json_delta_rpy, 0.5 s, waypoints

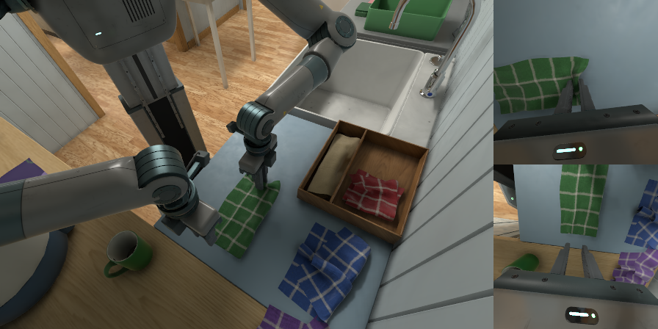R 546 -95 121, 0 1 -100, 92 39 0, 30. L 452 125 13, 2 -3 -100, -43 90 -3, 15. Base. Camera 802 -78 669, -54 25 -81, 55 83 -11

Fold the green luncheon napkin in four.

{"right": {"position": {"x": 0.4, "y": 0.0, "z": -0.1}}, "left": {"position": {"x": 1.1, "y": -3.6, "z": -3.8}, "rotation": {"roll": 0.1, "pitch": 0.1, "yaw": 0.0}, "grip": 0.06}}
